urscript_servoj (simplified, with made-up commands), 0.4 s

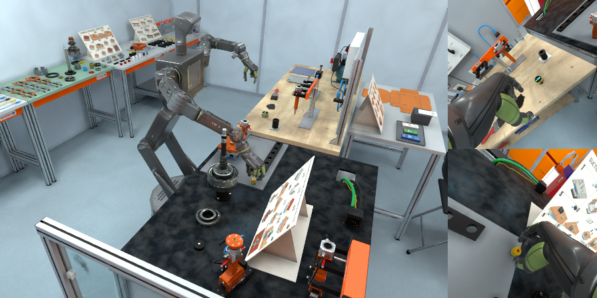R joints 95 49 -124 69 79 -32 40, 623 -398 908, -1 0 -100, 99 -12 -1, 34, tips 15 22 124, 24 72 125, 6 71 125, -10 41 66, -21 39 59. L joints 82 113 -76 134 89 -56 14, 317 397 1067, 0 0 -100, -99 17 0, 34, tips 15 -13 124, 15 -80 125, 6 -43 74, -10 -40 66, -21 -39 60. Torso joints 468. Base. Camera 940 -1587 1834, -31 78 -54, 92 39 3
right: servoj([1.6540, 0.8623, -2.1634, 1.2032, 1.3875, -0.5519, 0.6985])
right: rq_move(165)
right: set_thumb([0.015, 0.022, 0.124])
right: set_index([0.024, 0.072, 0.125])
right: set_middle([0.006, 0.071, 0.125])
right: set_ring([-0.010, 0.041, 0.066])
right: set_little([-0.021, 0.039, 0.059])
left: servoj([1.4274, 1.9731, -1.3181, 2.3388, 1.5504, -0.9859, 0.2450])
left: rq_move(166)
left: set_thumb([0.015, -0.013, 0.124])
left: set_index([0.015, -0.080, 0.125])
left: set_middle([0.006, -0.043, 0.074])
left: set_ring([-0.010, -0.040, 0.066])
left: set_little([-0.021, -0.039, 0.060])
set_torso([0.468])
set_base([0.000, 0.000, 0.0000])

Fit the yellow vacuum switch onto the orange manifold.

right: servoj([1.6084, 0.8519, -2.1662, 1.1883, 1.3294, -0.5135, 0.7593])
right: rq_move(187)
right: set_thumb([0.015, 0.030, 0.123])
right: set_index([0.024, 0.069, 0.125])
right: set_middle([0.006, 0.067, 0.125])
right: set_ring([-0.010, 0.040, 0.065])
right: set_little([-0.021, 0.039, 0.058])
left: rq_move(165)
left: set_thumb([0.016, -0.013, 0.124])
left: set_index([0.016, -0.080, 0.125])
left: set_middle([0.006, -0.044, 0.075])
left: set_little([-0.021, -0.039, 0.059])
